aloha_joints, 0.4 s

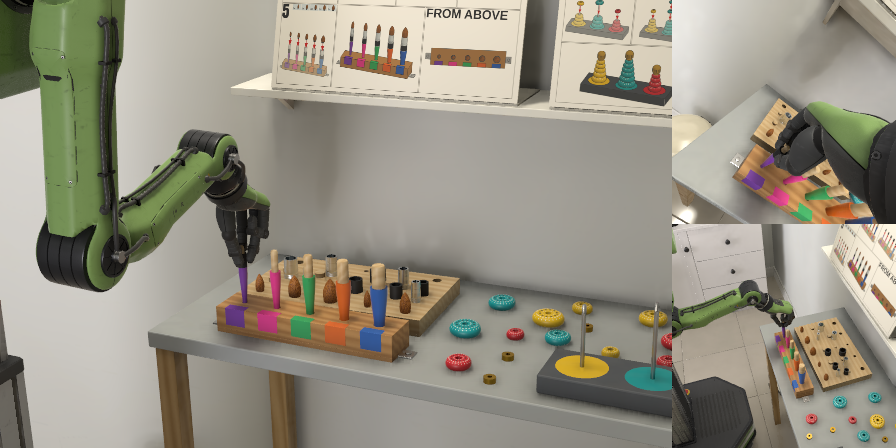R joints -10 -3 115 -66 -4, 434 -138 121, 4 0 -100, 100 5 4, 6, tips 15 36 124, 24 58 125, 6 55 125, -10 43 56. Torso joints 861. Base. Camera -969 -985 707, 85 42 -31, 43 -90 -3
[-0.168, -0.047, 2.010, -1.160, -0.074, 0.06, 0.015, 0.036, 0.124, 0.024, 0.058, 0.125, 0.006, 0.055, 0.125, -0.010, 0.043, 0.056, 0.861, 0.000, 0.000, 0.000]

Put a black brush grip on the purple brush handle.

[-0.168, -0.046, 2.010, -1.161, -0.073, 0.05, 0.015, 0.035, 0.124, 0.024, 0.059, 0.125, 0.006, 0.056, 0.125, -0.010, 0.043, 0.056, 0.861, 0.000, 0.000, 0.000]
